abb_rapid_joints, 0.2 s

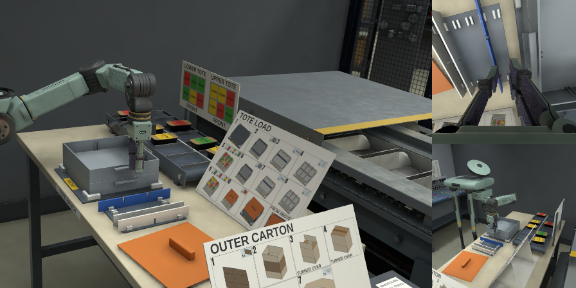R joints -3 113 80 95 -114 -97 -84, 552 -376 940, 0 0 -100, 20 98 0, 18. Torso joints 562. Base. Camera -78 -1677 1549, 54 77 -34, 84 -54 9
MoveAbsJ [-2.6,112.8,80.0,94.8,-113.9,-97.5,-84.2], vmax, fine, tool0;
g_MoveTo 18.0;
Set_torso [561.8];
Set_base [0.0,0.0,0.0];

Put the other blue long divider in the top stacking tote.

MoveAbsJ [1.2,112.0,83.5,94.8,-112.7,-94.4,-97.5], vmax, fine, tool0;
Set_base [0.1,0.0,0.0];
